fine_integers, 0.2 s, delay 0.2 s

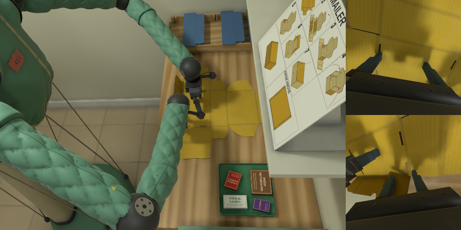R 634 11 41, 4 32 -95, -12 -94 -32, 45. L 720 138 16, 12 -2 -99, -14 -99 0, 110. Base. Camera 649 -811 1161, -4 61 -79, 99 -8 -12
63371,1112,4144,-28084,1823,-278,4520,71956,13840,1571,31192,-2244,1961,10970,0,0,0

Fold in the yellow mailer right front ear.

63585,704,4210,-28132,1967,-230,4531,71785,13849,117,31216,-2329,1981,11000,-3,5,0
